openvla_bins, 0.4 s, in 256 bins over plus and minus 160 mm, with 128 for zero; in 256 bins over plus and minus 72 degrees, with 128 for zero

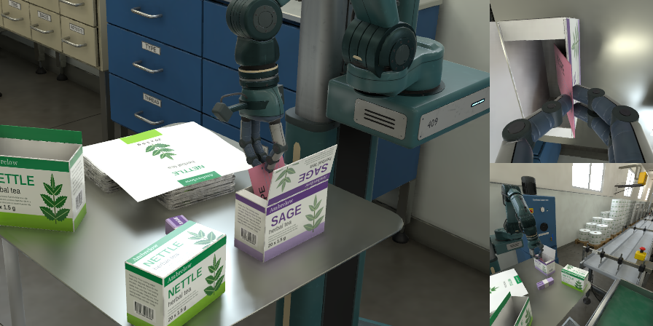R 33 1 1265, 9 95 32, -69 -17 70, 0, tips 0 -6 121, 10 6 123, -10 6 123. Camera 666, 3 -90 -43

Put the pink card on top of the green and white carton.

128 124 127 128 128 128 0 128 128 128 128 128 128 128 128 128
